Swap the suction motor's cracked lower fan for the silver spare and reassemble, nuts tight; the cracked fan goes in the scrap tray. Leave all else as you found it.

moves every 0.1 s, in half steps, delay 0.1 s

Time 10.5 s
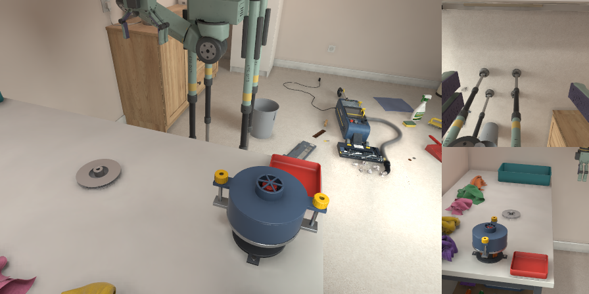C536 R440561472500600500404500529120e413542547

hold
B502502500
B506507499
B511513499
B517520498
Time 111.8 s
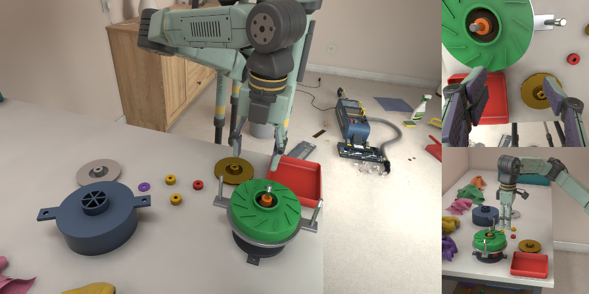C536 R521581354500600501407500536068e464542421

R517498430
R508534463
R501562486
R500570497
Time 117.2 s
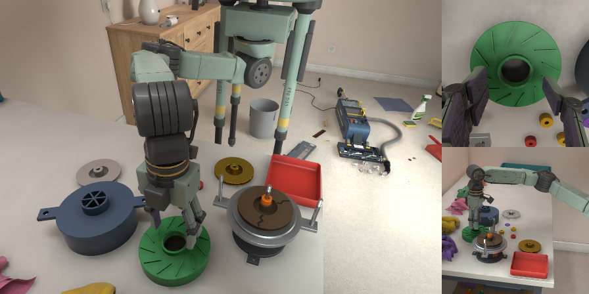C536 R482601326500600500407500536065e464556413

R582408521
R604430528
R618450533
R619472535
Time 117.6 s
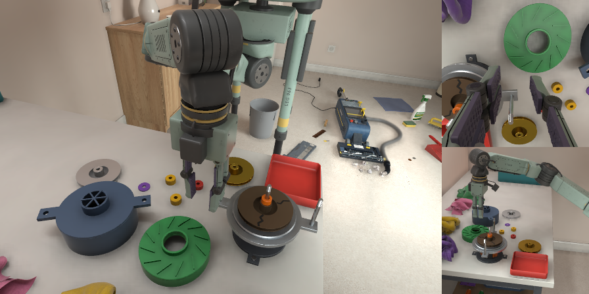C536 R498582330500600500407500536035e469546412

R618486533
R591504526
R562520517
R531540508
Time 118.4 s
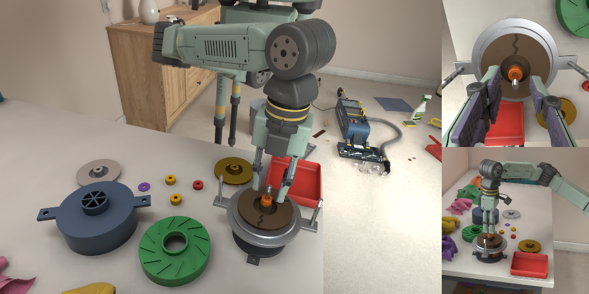C536 R525588338500600500407500536035e473547409

R500522500
R500510500
hold
hold
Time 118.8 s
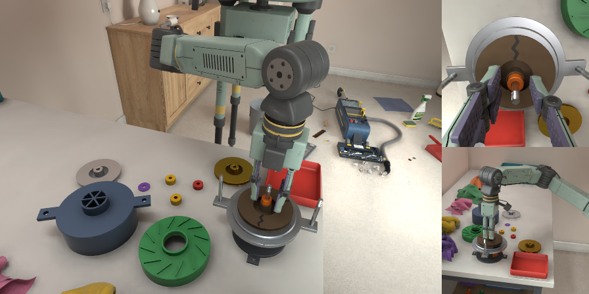C536 R525593338500600500407500536035e471549409

hold
R500500500500500500479
hold
hold
hold
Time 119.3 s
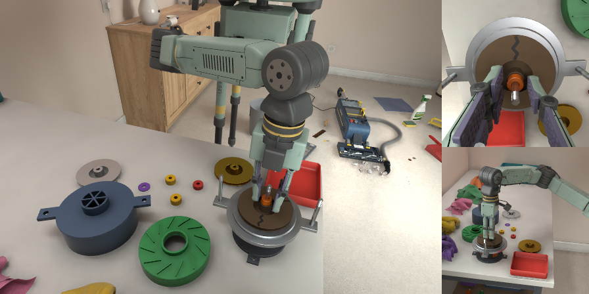C536 R525593338500600500407500536026e471549409

hold
hold
hold
R500500500500500500495
R500488500
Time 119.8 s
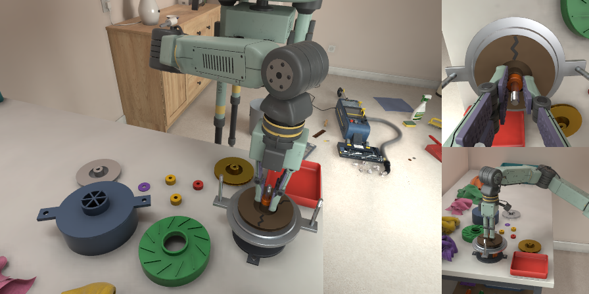C536 R525593338500600500407500536018e471549409

R500466500
R500438500
R500414500
R495414506
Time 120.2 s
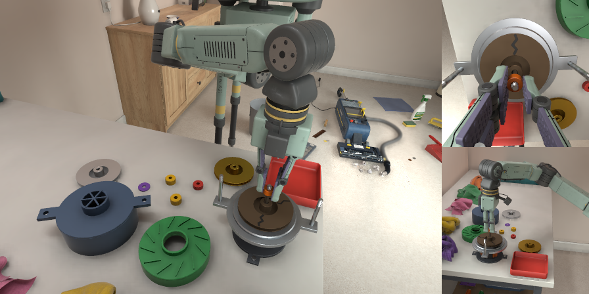C536 R525584338500600500407500536018e473546409

R486436519e502464521
R466470542
R445506566
R431540581
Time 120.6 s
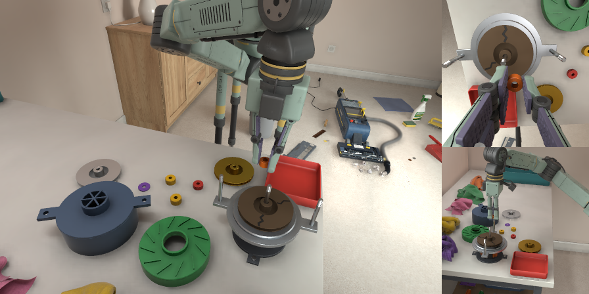C536 R520573345500600499407500536017e472539414

R427560587
R424572591
R427578587
R428582586
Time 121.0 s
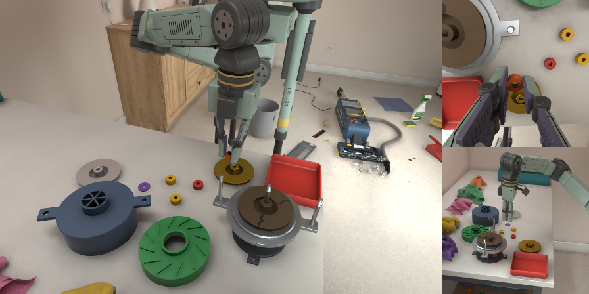C536 R505586363500600499407500536017e455545431

R432584584
R437582577
R443580570
R452570557e477540578
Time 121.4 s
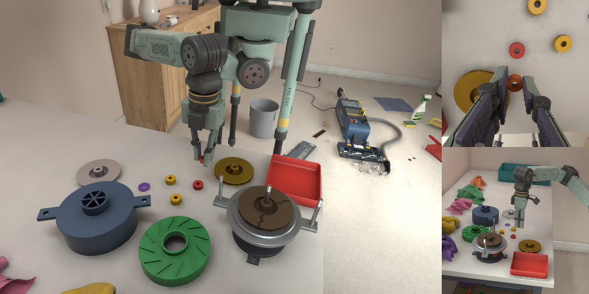C536 R491603380500600499407500536017e443557452

R464562545
R476550529
R489540514
R498526503
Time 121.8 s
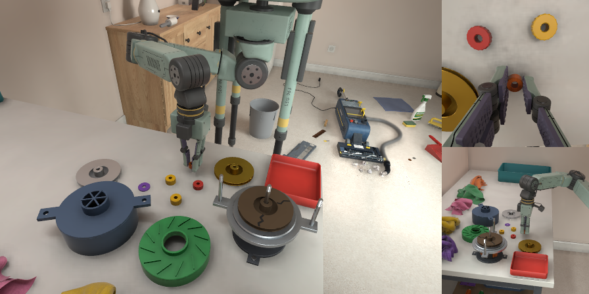C536 R484615388500600500407500536017e439565465

R501512498
R501502498500500500517
R500502500
hold
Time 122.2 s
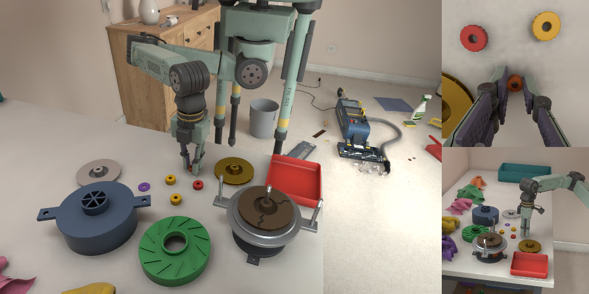C536 R484618388500600500407500536021e439567466

hold
hold
hold
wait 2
R500484500
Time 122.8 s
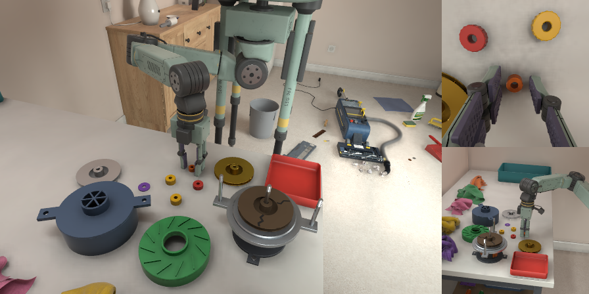C536 R484618388500600500407500536035e439567466

R502466497500500500504
R516438479
R533416460
R553404437
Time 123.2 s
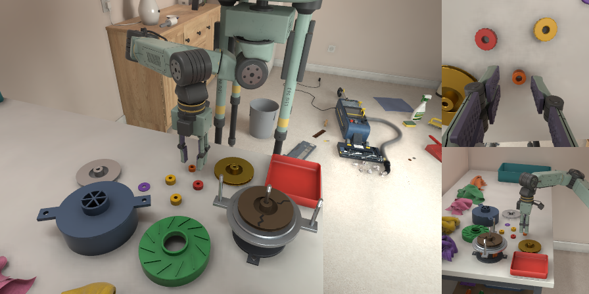C536 R486609385500600500407500536039e440563463

R566408422
R575414411
R577420408
R581424403
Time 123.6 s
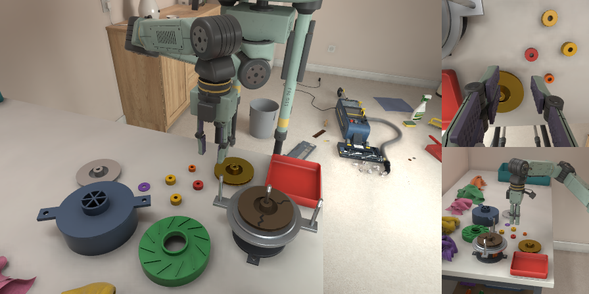C536 R500589369500600500407500536039e447551443

R582432401
R583444400
R578458403
R563486423
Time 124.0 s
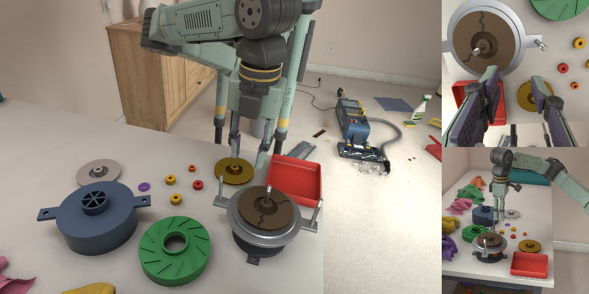C536 R517576348500600501407500536039e465542420

R544518445
R519556472
R504580488e484530495
R498584499e476532502
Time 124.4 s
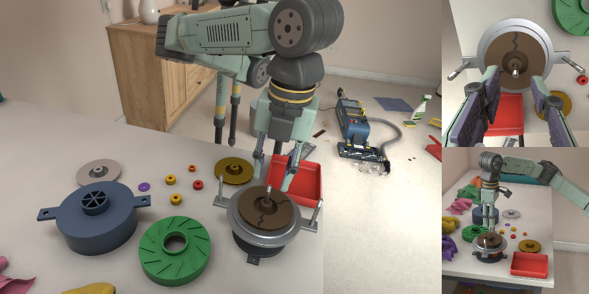C536 R525582338500600501407500536039e475543409

R499570502e480528503
R499550502
R498530499
R500514500
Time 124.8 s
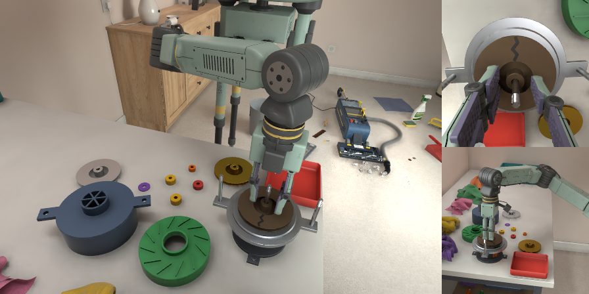C536 R525595338500600500407500536039e471549409

R500504500
hold
hold
R500500500500500500477
hold
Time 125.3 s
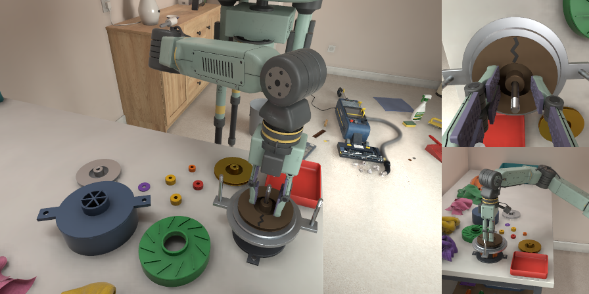C536 R525596338500600500407500536039e471549409

hold
hold
hold
hold
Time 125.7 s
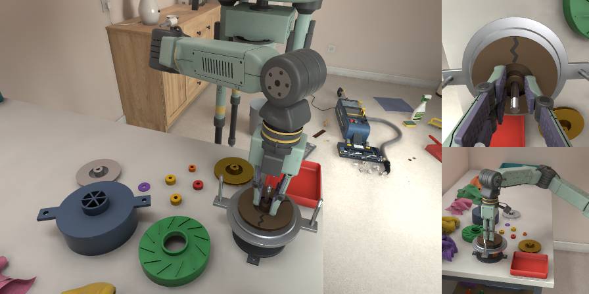C536 R525596338500600500407500536022e471549409

hold
R500500500500500500492
R500496500
R500482500
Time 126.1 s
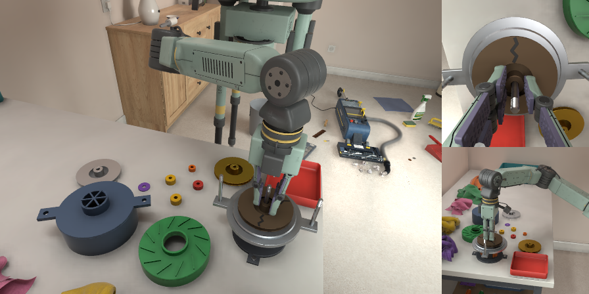C536 R525596338500600500407500536021e471549409

R500462500
R500438500
R500420500
R500416500
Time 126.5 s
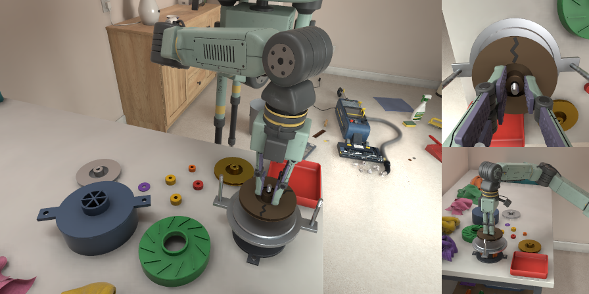C536 R525586338500600500407500536021e472546410

R505428504
R516458519
R530486543
R550520573
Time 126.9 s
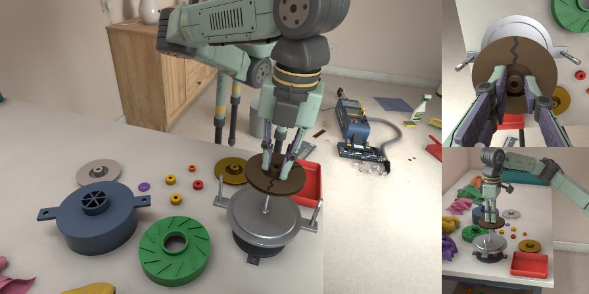C536 R527574341500600500407500536021e476540410

R569542597
R574560608
R572572604e477532500
R563580593e484544488
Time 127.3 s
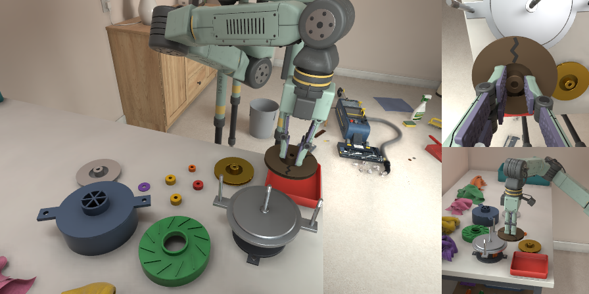C536 R541583361499600499407500536021e471540415

R555584576
R540580557
R525570536
R512550517
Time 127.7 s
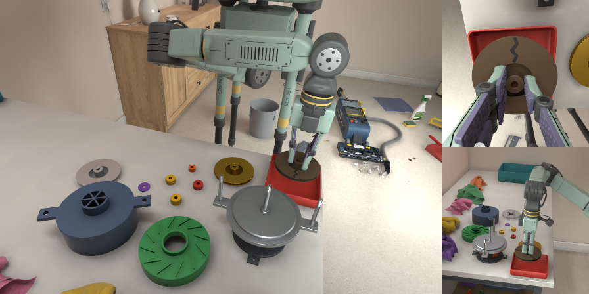C536 R551600376499600500407500536021e469547412

R505532506
R502516501
hold
hold
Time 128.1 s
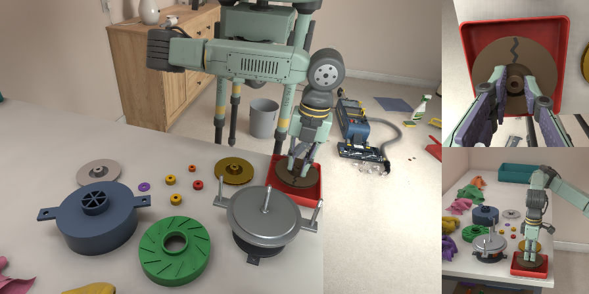C536 R552606377500600500407500536021e468550411

hold
R500522500
R500542500
R500544500
R500528500
